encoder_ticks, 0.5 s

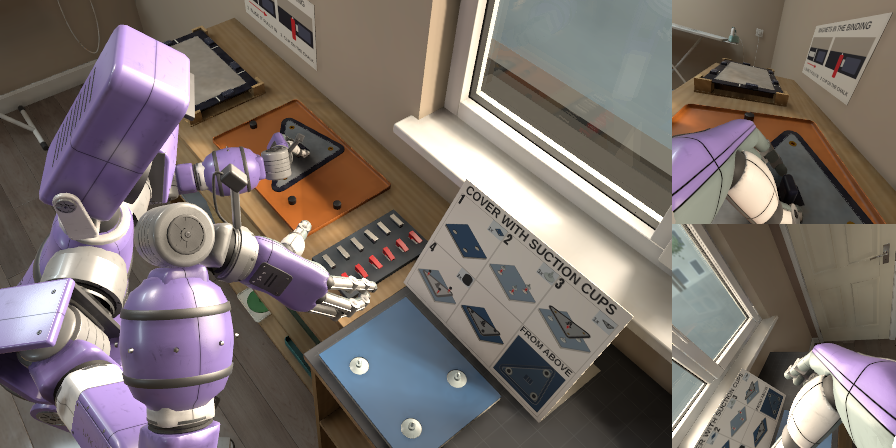R joints 126 50 -44 122 -99 108 -46, 438 -141 568, 45 67 -59, 68 -69 -25, 96, tips 15 -12 123, 21 106 124, 4 106 125, -13 107 122. L joints 7 33 20 93 -22 -75 143, 330 641 28, 55 50 -67, 67 -74 -1, 23, tips 15 -21 125, 15 -73 126, 6 -43 74, -10 -40 66. Torso joints 465. Base. Camera 448 -602 1195, -1 64 -77, 100 0 -1
3476,2617,1545,3437,919,3280,1528,96,15,-12,123,21,106,124,4,106,125,-13,107,122,2123,2423,2272,3109,1803,1194,3678,23,15,-21,125,15,-73,126,6,-43,74,-10,-40,66,465,0,0,2048

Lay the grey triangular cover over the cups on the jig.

3476,2617,1546,3437,919,3280,1528,96,15,-12,123,21,106,124,4,106,125,-13,107,122,2123,2423,2273,3110,1804,1193,3678,10,15,-30,125,15,-65,126,6,-43,73,-10,-40,65,465,0,0,2048
